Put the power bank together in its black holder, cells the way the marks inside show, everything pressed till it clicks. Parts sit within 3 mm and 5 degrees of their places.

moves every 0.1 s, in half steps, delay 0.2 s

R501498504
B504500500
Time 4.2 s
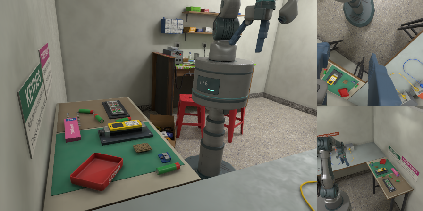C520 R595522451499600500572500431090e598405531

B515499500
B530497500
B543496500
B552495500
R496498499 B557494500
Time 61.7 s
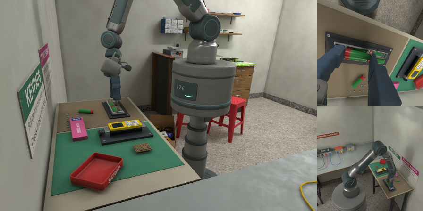C520 R459581474509597477537475410063e493433506

R502500500
R504504499
R504510499
R502512502
R502508502
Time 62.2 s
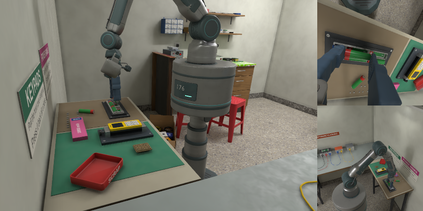C520 R460582474510597477537475411063e493434505

R501504504500500502500
R501502504503500503500
R503504503507500505500
R502506502509500504500
R502506502507500503500
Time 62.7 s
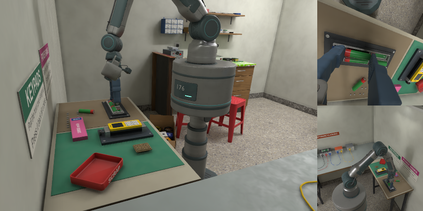C520 R459584475508597479538477410063e491435505

R502502500
R502500502
R502500502
hold
R502500502502500500500
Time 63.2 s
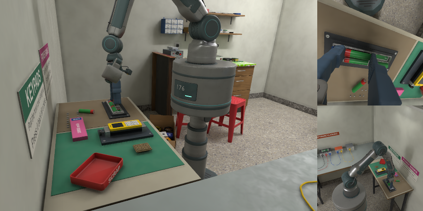C520 R460586474507598483538482409063e492436502

hold
hold
hold
R502498502498500500510
hold
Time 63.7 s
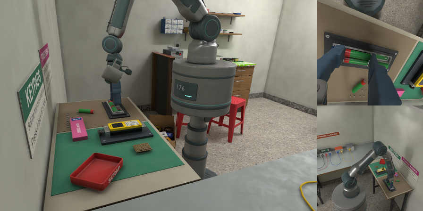C520 R460586474507598484538482409063e492436502

R500498502500500500500
hold
R502498502
R502496500
R504492499
R503484497
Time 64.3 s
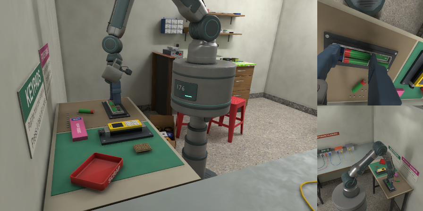C520 R460586474507598483538482409073e492436502

R503482503504500501500
R499486515512500506500
R494492528518500508500
R489496540523500509500
R487502542520500508500
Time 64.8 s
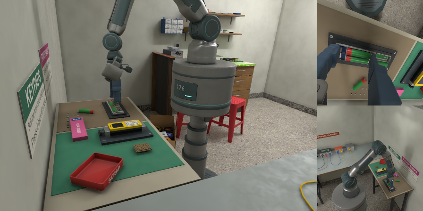C520 R459583475505599487538486409073e494434502

R491510531512500506500
R496516517
R499516506
R502516502
R502518502
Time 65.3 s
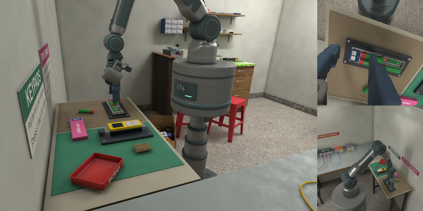C520 R456585484500600500539500408073e493434501

R502516502
hold
hold
R502506502500500500504
R502494500
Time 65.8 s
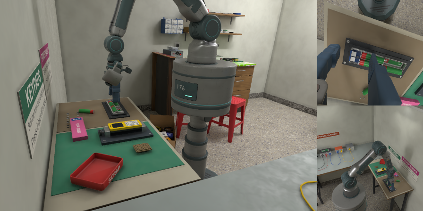C520 R456586484500600500539500408073e492436501

R496470493500490500500
R488452482498476498500
R476458467493458495500
R464478451490440492500
R454494441490424490500
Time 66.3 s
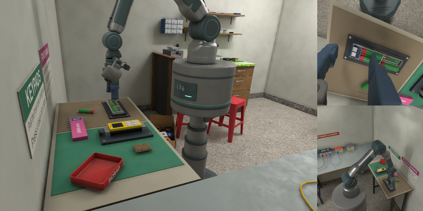C520 R454580481501600498550498413077e495432502

R450498435490418490500
R453496439491422490500
R459496446493430489500
R469500462496446491500
R480504476497466495500
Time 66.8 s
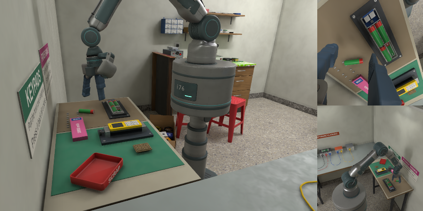C520 R442579466512599495591487461077e489442498

R493510487498484498500
R501516496500494500500
R502514500
R502508500
hold
